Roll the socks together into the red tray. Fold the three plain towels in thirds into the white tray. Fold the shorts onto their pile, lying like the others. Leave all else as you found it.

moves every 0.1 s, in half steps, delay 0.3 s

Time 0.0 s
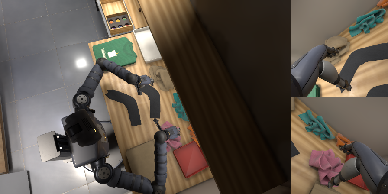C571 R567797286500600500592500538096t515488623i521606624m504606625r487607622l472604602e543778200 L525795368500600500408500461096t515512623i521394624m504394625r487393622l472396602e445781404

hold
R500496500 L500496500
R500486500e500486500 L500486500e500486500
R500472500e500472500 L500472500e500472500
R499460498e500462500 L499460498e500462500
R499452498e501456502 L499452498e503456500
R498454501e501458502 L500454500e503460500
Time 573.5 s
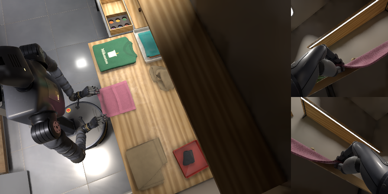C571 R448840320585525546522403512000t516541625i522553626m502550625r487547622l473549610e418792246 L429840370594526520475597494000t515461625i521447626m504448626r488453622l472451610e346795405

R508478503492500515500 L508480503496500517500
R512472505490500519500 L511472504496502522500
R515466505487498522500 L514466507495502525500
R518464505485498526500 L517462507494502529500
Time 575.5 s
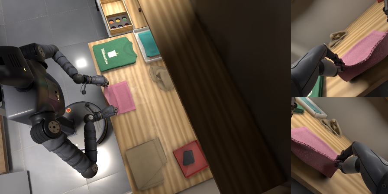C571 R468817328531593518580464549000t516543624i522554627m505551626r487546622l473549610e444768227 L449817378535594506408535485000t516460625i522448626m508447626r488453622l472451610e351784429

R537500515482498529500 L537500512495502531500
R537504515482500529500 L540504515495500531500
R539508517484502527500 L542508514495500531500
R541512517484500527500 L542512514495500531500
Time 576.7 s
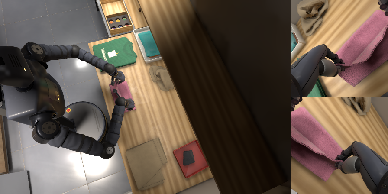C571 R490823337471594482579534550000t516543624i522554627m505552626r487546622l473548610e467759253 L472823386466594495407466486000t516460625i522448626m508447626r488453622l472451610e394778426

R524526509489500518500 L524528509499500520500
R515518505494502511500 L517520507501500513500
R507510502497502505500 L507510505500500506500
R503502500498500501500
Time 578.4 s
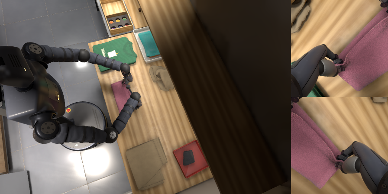C571 R500831341452582470569557544000t516543624i522554627m506552626r487546622l473549610e470759275 L482831390444582492419443488000t515460625i522448626m508447626r488453622l472451610e412772415

Rt499494501i500505500m501505500r500508500l500508500 Lt501504499i500496499m500496499r500492500
R500500500t499493501i500501498m501505500r500506500l501505499 Lt501505500i500497499m500496500r500494500l500493500
Rt499493501i500500498m501504500 Lt501505500i500498499m500498500
Rt500498500i500499499m500501500 Lt500502500i500499500
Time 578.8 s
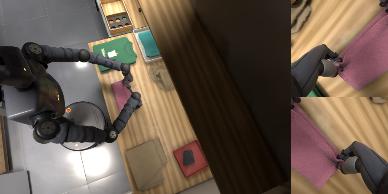C571 R500831341452582470569557544000t516542624i521557627m504554625r487553621l472555610e470759275 L482831390444582492419443488000t514460624i521445626m504445625r488447621l472445609e413772415

Rt500499500i500501500m500501500r500502500l500502500 Lt500502500i500498500m500498500r500497500l500497500
Rt501499500i500502501m499501500r500503500l500503500 L500498500
Ri500502500r500502500
R501498502t500499500m500501500 L502498499
Rt500499500l500501500 Lt500502500i500498500m500498500r500498500l500498500
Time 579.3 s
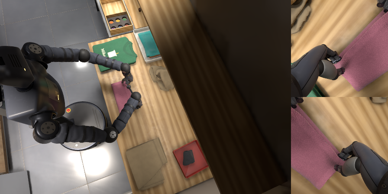C571 R501831341452582470569557544007t515535625i521557625m504558625r487558621l473559609e470759275 L482831390444582492419443488007t515464624i521442625m504442625r487442622l472440609e413772414

Rt500497500i500503500m500503500r500503500l500503500 Lt500503500i500497500m500497500r500497500l500497500
Ll500498500
L501498502
Rm500501500 Lt500502500i500498500m500498500r500498500l500498500
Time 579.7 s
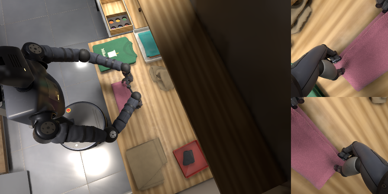C571 R501831341452582470569557544010t515534625i521559625m504559625r487560621l473562609e471759276 L482831390444582492419443488010t515466624i521441625m504440625r487440622l472438609e413771414

Rt500497500i500503500m500503500r500503500l500503500 Lt500503500i500497500m500497500r500497500l500497500
R500498500 Lm500498500r500498500
hold
Lt500502500i500498500m500498500r500498500l500498500
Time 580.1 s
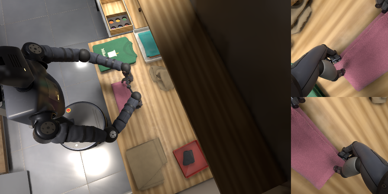C571 R501831341452582470569557544015t515532625i521562625m504562625r487563621l473565609e471759276 L483831391444582492419443488016t515468624i521438625m504437625r487437622l472435609e413771414

Rt500497500i500503500m500503500r500503500l500503500 L500498500t500503500i500497500m500497500r500497500l500497500
R501498502 Ll500498500
Ri500502500r500502500 Lr500499500
hold
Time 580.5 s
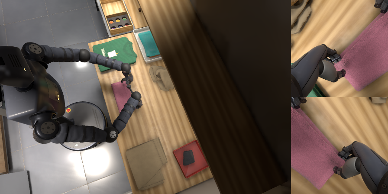C571 R501830341452582470569557544021t515529625i521565625m504565625r487566621l473568609e471759276 L483831391444582492419443488022t515472624i521435625m504434625r487434622l472432609e413771414

hold
R507498502 L508498503
R515496505t500499500i500501500m500501500r500501500l500501500 L517494507t500501500i500499500m500499500r500499500l500499500
R525490510 L525490510
R532484512502500496500t500497500i500503500m500503500r500503500l500503500 L530486513502500496500t500503500i500497500m500497499r500497500l500497500
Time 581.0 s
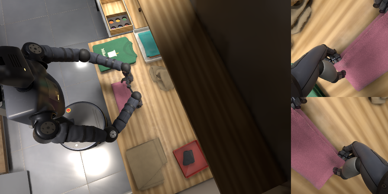C571 R501830342452582470569557544026t515526625i521567625m504568625r487568621l473570609e471759276 L483830391444582492419443488026t515474624i521432625m504432625r487432622l472430609e413771414

R535476512508500485500r500502500 L533476514502500485500m500498499
R529472512513500478500t500496500i500503500m500503500r500503500l500503500 L528470510503500476500t500504500i500497500m500497500r500497500l500497500
R511472504516500476500e503492452 L510472505503500470500l500498500e468508536
R490476495516500476500t500497500i500503500m500502500r500503500l500502500 L490476495503502470500t500503500i500498500m500497500r500497500l500497500
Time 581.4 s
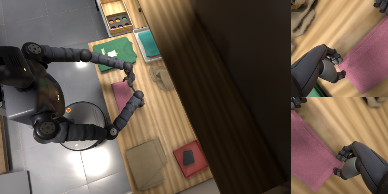C571 R506828344453583470570556544028t515525625i521569625m504569625r487569621l473571609e471757280 L488828393445583492418444488028t515475624i521431625m504431625r487431622l472429609e417768413

R475480490516498476500i500502500 L475482490503502470500m500498500r500498500
R467484489516498476500t501498500i500502500m500503500r500502500l500503500 L468484485502502472500t500502500i500498500m500498500r500498500l500497500
R465488488514498477500m500502500 L466488485503502473500i500498500
R463494488514498477500t500498500i500502500m500502500r500502500l499502500 L464494483503502473500t501503500i500497500m500498500r500498500l500498500
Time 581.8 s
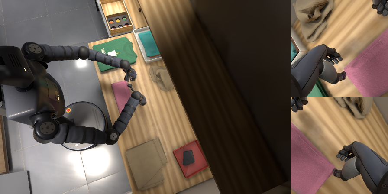C571 R509823345468592479578538550035t514521625i521572625m504572625r487573622l473575609e472755270 L491823394462592495409462487035t515478624i521428625m504428625r487427622l472426609e411770419

R461504486514498480500t500498500 L461504483503502476500
R458514486511498482500t500498500i500502500m500502500r500502500l500502500 L459514483502502477500m500498500r500498500l500498500
R458520486510498484500t500498500 L459520483501502480500
R461524486511498485500r500501500 L461524483501500483500t500501500i500499500m500498500r500499500
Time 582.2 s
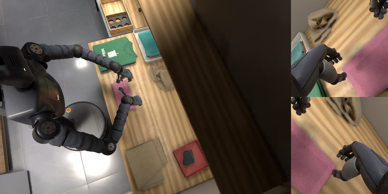C571 R503821343486598490582518554040t515520625i521574625m504575625r487575622l473577609e469758257 L485821391483598498402482488040t515481624i521425625m504426625r487425622l472423609e398775426

R470522489509500489500e479514473 L470522487502500487500r500499500
R478518493505500493500 L478518490501502492500
R490510495502500496500 L490510495
hold
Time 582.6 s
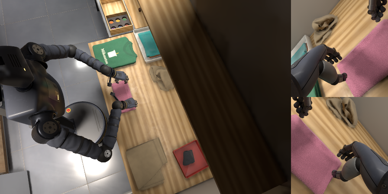C571 R495824340498600499583502556044t515517625i521576625m504576625r487577622l473579609e463762247 L477824387498600500401498488043t515482624i521424625m504424625r487423622l472421609e385780427

hold
hold
R500508503 L500508500
R498518507 L503518500
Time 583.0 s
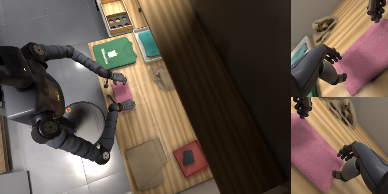C571 R492827339502600501583498556044t515517625i521576625m504577625r487577622l473579609e461764245 L474827386502600500401502489045t515483624i521423625m504423625r487423622l472421609e381782428

R499524508 L503524500
R501522507 L503522500
R501522507 L503522500
R499522508 L503520500
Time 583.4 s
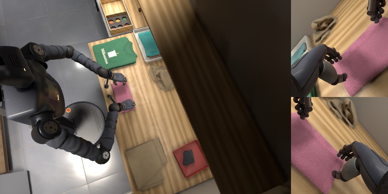C571 R492828339502600501583498556044t515517625i521576625m504577625r487577622l473579609e460765246 L475828386502600500401502489045t515483624i521423625m504423625r487423622l472421609e381782427

R498516504 L503516500
R500510500 L500512500
R500508500 L498510501
R500508500 L500508500
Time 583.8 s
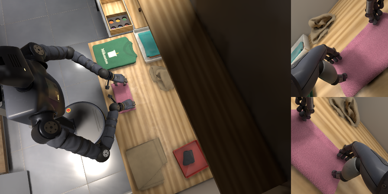C571 R492833341502600501583498556044t515517625i521576625m504577625r487577622l473579609e460767249 L475833386501600500401501489045t515483624i521423625m504423625r487423622l472421609e381783426

R500506500i500501500 L500506500
Lm501501500
R496506498m501501500 L496502498500500500500t500500501
R492504497i499501500 L492502497
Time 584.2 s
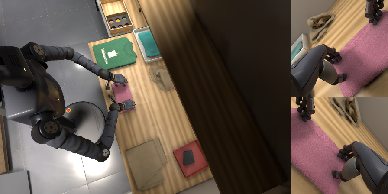C571 R492835342502600501583498556044t515517625i521576625m504576625r487577622l473579609e459768249 L476835386502600500401502489045t515483624i521423625m504423625r487423622l472421609e381784425

R490504495 L489504496t500501501
R486504493t501498500 L486504496i499500500e494498505
R479504492 L481502493t500502500m500501501
R472506490i500499500m500499500 L474502491
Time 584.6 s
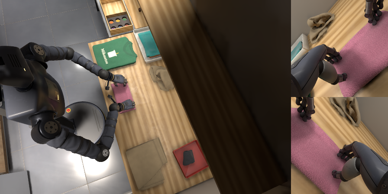C571 R491835341502600501583498556044t515518624i521577625m504577625r487577622l473579609e459768249 L475835386502600500401502489044t515482625i521423625m504423625r487423622l472421609e380784425

R470504489t500497500 L470504489t500503500i500501501
R468504488 L470504489m499500500
R468506488i501499500e494500487 L470504489
R470506487m499499500 L467504489
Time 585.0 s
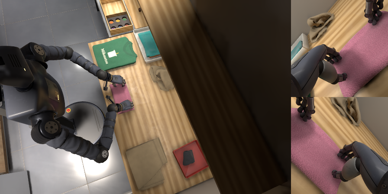C571 R488835340502600501583497556044t515518624i520578625m504578625r487577622l473579609e457769247 L471835384502600500401502489044t515482625i520423625m504423626r487423622l472421609e378784426

R470504487t501497500 L468504491
R468504488 L470504489i500501499
R470504489m500499500 L468504488m500501499
R470504489i500499500 L470504489
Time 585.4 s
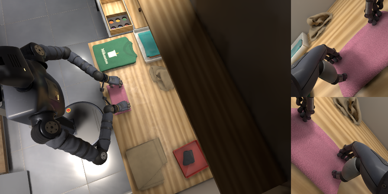C571 R482835338502600501583497556045t515517624i521577625m504577625r487577622l473579609e456769244 L465835382502600500401502489045t515483625i521423626m504423626r487423622l472421609e373785426

R468504488 L470504489t500503500i501500500
R468504488 L470504489m501500500
R470504487 L470504489
R470504487t500498501 L470504489
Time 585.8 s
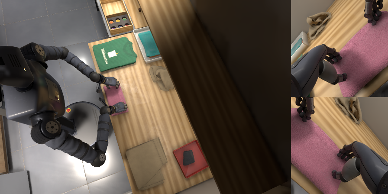C571 R476835336502600501583497556045t515517624i521577625m504577625r487577622l473579609e453770242 L459835380502600500401502489044t515483625i521424625m504423625r487423622l472421609e369785426

R468506488 L468504491e481498506
R470506489i499499501 L470504489e484496506
R476504491m501500500 L476504491t501502500e486498502
R483504493 L483504493
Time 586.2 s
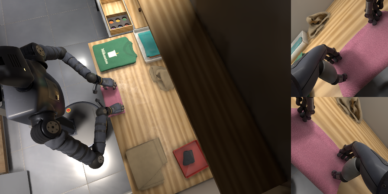C571 R470835333502600501583497556045t515516624i521577625m504577625r487577622l473579609e451771239 L453835378502600500401502489045t515484624i521423625m504423625r487423622l472421609e365786426

R488506495 L486504496i499500500
R489506494 L489504496t501501500m499500501
Ri500500499 L493504498
R495504497i501500499
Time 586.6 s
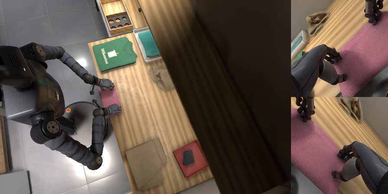C571 R465835332502600501583497556045t515517625i520576626m504577625r487577622l473579609e449771237 L449835376502600500401502489045t515484624i521423625m504423625r487423622l472421609e362785427

hold
L497504500t500502500
L497502500500500500500
R496494498503500497500t501498500m499500501 L496492501500500497500i501501500
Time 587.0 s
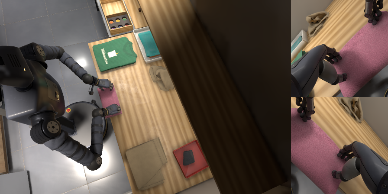C571 R464835331502600501583497556045t515517625i521577625m505577625r487577622l473579609e448772237 L448835376502600500401502489045t515483624i521423625m504423626r487423622l472421609e361785427

R493482498505502493500t501497500r500501500l500501500 L493482501501498492500t500503500i501500500m501500499l500499500
R492472497508504488500t501497499m499500500e492498488 L492472499502498485500
R489468496511504482500i500501500m500501499 L487468498503498479500t500501500i500499500m500499500r500499500
R482478492514502477500t499501500 L482478495503496473500t500499500
R474492488515502474500r500501500l500501500 L474490491503496470500t500499500m500499500l500499500
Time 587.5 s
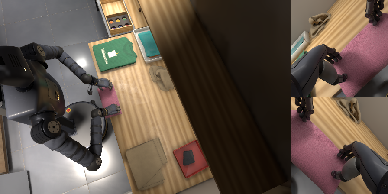C571 R463834331504600503583495556046t515516625i521577625m504577626r487577622l473579609e448772236 L447834376505600501401505489046t515484624i521423625m504423626r487423622l472421609e359785427

R464498486516502473500i500501500 L464496486505498469500
R459500483516504473500m500501500 L457500484505498469500i500499500m500499500r500499500
R454500481516504473500e456514480 L456502483502496469500e435496483
R454500481516502473500t500499500i500501500r500501500 L453502483502496469500t500501500l500499500
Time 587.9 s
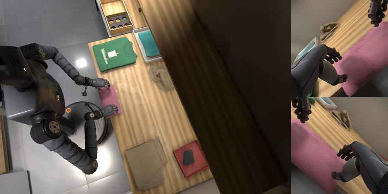C571 R459829330523596514581474552047t515515624i521577625m504578625r487578621l473580609e442773232 L443829374526596504404526487047t515485624i521422625m504422625r487422622l472420609e350785426

R459500483516502473500 L456502483505498469500
R460502485516502473500m500501500l500501500 L460502485505498469500i500499500m500499500r500499500
R465504488516502473500 L467502486505498469500
R474506491516502473500t500499500i500501500r500501500 L474506491505498469500t500501500l500499500
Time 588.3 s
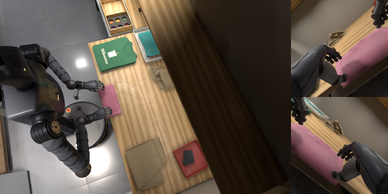C571 R451828326541588525575452546048t515515624i521578625m504579625r487579621l473581609e433776227 L434828371547588508413548486048t515485624i521422625m504421625r487421622l472419609e336784422

R481514493515502474500 L481516493505498469500
R483526493515502474500m500501500l499501500 L485526495505498469500i500499500m500499500r500499500
R486536493516500473500 L486536496505500469500
R488542495516500473500 L489540496505500469500
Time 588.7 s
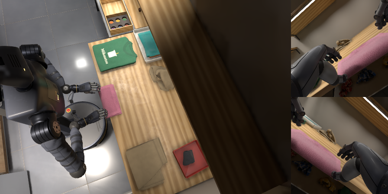C571 R444829324558574534564433537050t515514624i521579625m504579625r487580621l473582609e425779226 L428829368566574512427567487050t515486624i521421625m504421625r487420622l472418609e328783418

R492538497515500474500 L492538497505500469500
R496532498513500475500e490526540 L496532498506500471500
R508524503510500481500 L508522503504500480500
R524514509506500489500 L524514509501500489500
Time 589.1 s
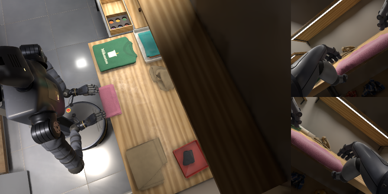C571 R442836323571556541549417528051t515514624i521579625m504580625r487580621l472582609e420785231 L425836367581557515444582490051t515486624i521420625m504420625r487420622l472418609e330787413

R539508514503500495500 L540510515502500493500
R547506517502500496500 L548506519502500496500
R541504517 L541504517500500497500
R530502513500500497500 L530502513
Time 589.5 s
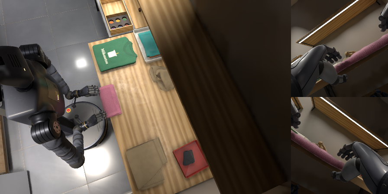C571 R444839323577545545539411522051t515514624i521579625m504580625r487580621l472582609e419789239 L427839368588545516456589492051t515486624i521420625m504420625r487420622l472418609e336791409

R517500507 L515500508
hold
hold
hold
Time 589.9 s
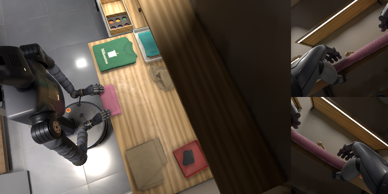C571 R453840327579542546536409521051t515514624i521579625m504580625r487580621l472582609e422790242 L437840372589542516458591492051t515486624i521420625m504420625r487420622l472418609e342792409

R499500498t500503500i500497500m500497500r500497500l500497500 L499500498t500497500i500503500m500503500r500503500l500503500
R496500498t501509499i499496500m500498500r500494500l500494500 L497498497t501491500i499505500r500506500l500506500
R496498498t500503500m500497500r500497500l500497500 Lt500497500i500503500m500503500r500503500l500503500
R496498498t500504500i500495500m500495500r500495500l500495500 L496498498t500496500i500505500m500505500r500505500l501505500
R496498498t500503500i500495500r500495500l500495500 Lt499497500i500505500m500505500r500505500l501505500
Ri500495500m500492500l500495500 L497498500i500505500m500505500r500505500
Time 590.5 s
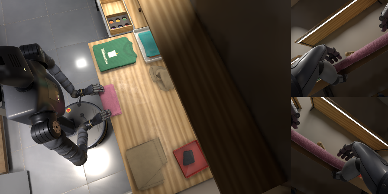C571 R453840327578542546536409521045t515517624i521577625m504578625r487577621l472579609e422790242 L437840372589543516458590492046t515483624i521423625m504422625r487422622l472421609e342792409

R497498500t500504500i500495500m500495500r500495500l500495500 L497496500t500497500i500505500m500505500r500505500l500504500
R496498498t500507500i500495500m500495500r500495500l500495500 L496498498t500493500i500505500m500505500r500505500l500504500
Rt500503500i500495500m500495500r500495500l500495500 Lt500496500i500505500m500505500r500505500l500504500
Rt500506500i500495500r500495500l500495500 L499500498t500493500i500505500m500505500r500505500l500505500
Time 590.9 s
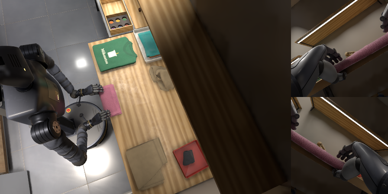C571 R452840327578542546536409521035t515522624i521571625m504573625r487571621l472574609e422790242 L436840371589543516458590493035t515479624i521428625m504427625r487428622l473427609e341792409

R499500498i500495500m500495500r500495500l500495500 L497500500t500496500i500505500m500505500r500506500l500505500
Rt500507500i500495500m500495500r500495500l500495500 Lt500493500i500506500m500505500r500506500l500505500
R496502498t500504500i500495500m500495500r500495500l500495500 L496502498t500496500i500506500m500506500r500506500l500505500
Rt499504500i500494500m500495500r500495500l500495500 Lt500496500i500506500m500506500r500506500l500505500
